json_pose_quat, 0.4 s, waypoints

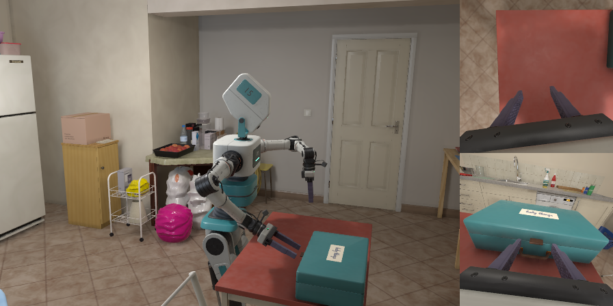R 404 -400 102, 91 -9 -41, -9 -100 0, 80. L 431 144 175, 10 -1 -99, 5 -100 1, 72. Base. Camera 554 -2091 895, -25 95 -21, 97 26 0
{"right": {"position": [0.404, -0.400, 0.102], "rotation": [0.025, 0.839, -0.041, 0.543], "gripper": 0.080}, "left": {"position": [0.431, 0.144, 0.175], "rotation": [0.004, 0.998, 0.025, 0.050], "gripper": 0.072}, "base": [0.000, 0.000, 0.000]}

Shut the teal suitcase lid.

{"right": {"position": [0.377, -0.425, 0.109], "rotation": [0.022, 0.901, -0.044, 0.430], "gripper": 0.090}, "left": {"position": [0.416, 0.152, 0.180], "rotation": [0.007, 0.998, 0.025, 0.062], "gripper": 0.085}}
